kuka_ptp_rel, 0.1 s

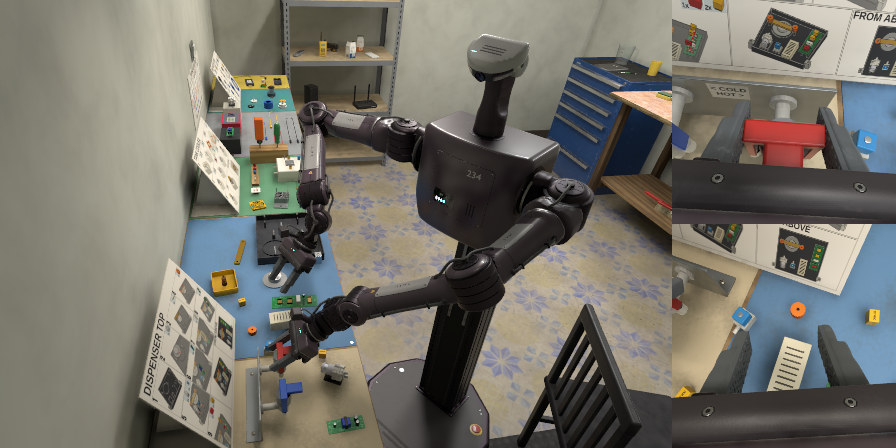R joints 88 79 -116 127 -35 -45 -55, 467 -316 178, 62 -9 -78, -14 -99 1, 55. L joints 79 -2 -125 68 -12 -28 -60, 598 -167 106, 64 -43 -64, -55 -83 0, 54. Torso joints 877. Base. Camera 1005 437 1037, -58 -58 -58, -72 69 4

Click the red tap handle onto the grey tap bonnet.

R: PTP_REL {A1 0.02, A2 0.01, A3 0.02, A4 -0.01, A5 -0.05, A6 0.04, A7 0.02}
L: PTP_REL {A1 0.33, A2 0.17, A3 0.24, A4 0.43, A5 -0.32, A6 -0.09, A7 0.08}
L: GRIP(44.3)
